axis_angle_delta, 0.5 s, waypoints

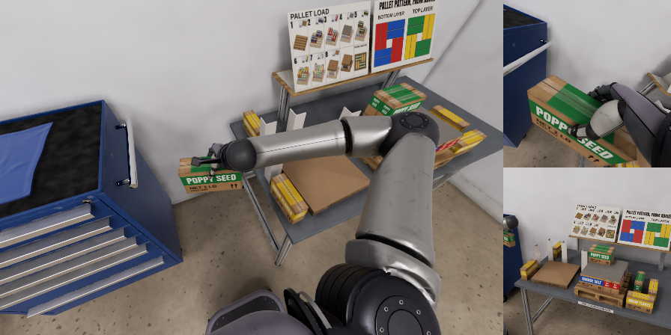R 496 -59 318, 13 44 -89, 96 -28 0, 50, tips 13 7 105, 18 70 105, 3 70 106, -11 71 102. Base. Head -23 53. Camera 117 -29 788, 56 -24 -80, -39 -92 0

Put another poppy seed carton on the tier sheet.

position: 0.1 -0.1 0.0; rotation: 0.12 0.99 0.05 0.1; gripper: 3.6; thumb: 0.2 3.0 -0.6; index: 0.0 -1.4 -0.2; middle: 0.0 -1.2 -0.3; ring: 0.0 -0.4 -0.1
base: -0.6 -3.4 0.4
